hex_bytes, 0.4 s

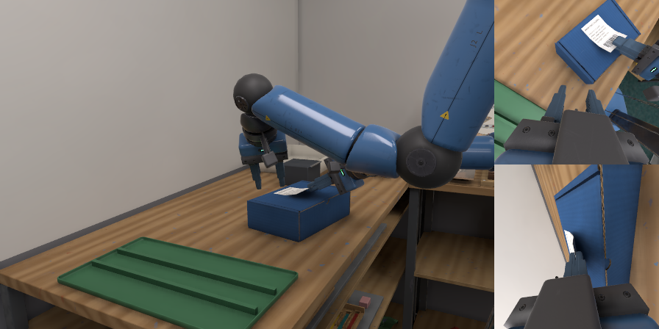R 166 289 1039, -65 50 58, 37 87 -33, 0. L 43 231 890, 15 87 47, 99 -11 -10, 41. Base. Camera 394, -1 21 98, 100 3 0

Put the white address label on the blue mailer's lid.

80A87081C800800800DED80080080080080080091A800800800
